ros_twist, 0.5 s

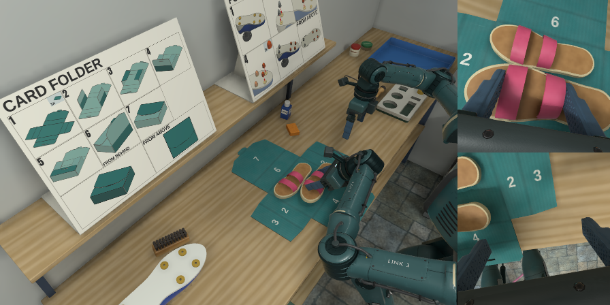R 352 -341 974, 1 5 -100, -30 -95 -5, 110. L 429 -148 882, 61 -18 -77, -29 -96 0, 67. Base. Camera 432 656 1760, 24 -66 -71, -94 -34 0

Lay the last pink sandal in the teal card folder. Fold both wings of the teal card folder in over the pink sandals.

right_twist: {linear: {x: 0.000, y: 0.000, z: 0.000}, angular: {x: 0.00, y: 0.00, z: 0.00}}
right_gripper: {position: 0.110}
left_twist: {linear: {x: -0.005, y: 0.002, z: -0.092}, angular: {x: 0.00, y: 0.00, z: 0.07}}
left_gripper: {position: 0.089}
cmd_vel: {linear: {x: 0.000, y: 0.000}, angular: {z: 0.000}}
